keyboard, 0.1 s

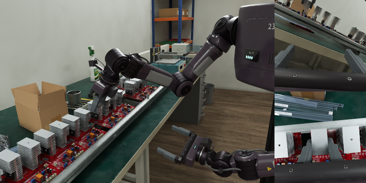R -169 304 774, -46 87 19, 41 1 91, 31. L 101 431 726, -83 -17 53, 56 -34 76, 110. Camera 428, -1 31 95, 100 4 0

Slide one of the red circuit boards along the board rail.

R> d5 w11 x30
